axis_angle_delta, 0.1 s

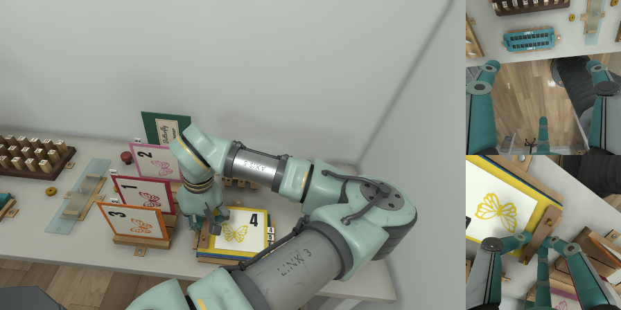R 330 -377 43, 0 0 -100, 42 91 0, 12, tips 0 -30 146, 6 2 147, -6 2 147. L 483 165 328, 0 0 -100, 0 -100 0, 142, tips 0 82 147, 71 -41 147, -71 -41 147. Base. Camera 13 -316 595, 65 -26 -71, -32 -94 5

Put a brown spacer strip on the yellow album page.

right position: 0.0 0.0 -0.1; gripper: 1.6; thumb: 0.0 -0.5 0.0; index: 0.1 0.2 0.0; middle: -0.2 0.2 0.0
left position: 0.0 0.0 0.0; rotation: -0.75 -0.58 0.32 0.1
base: 0.0 0.0 0.0
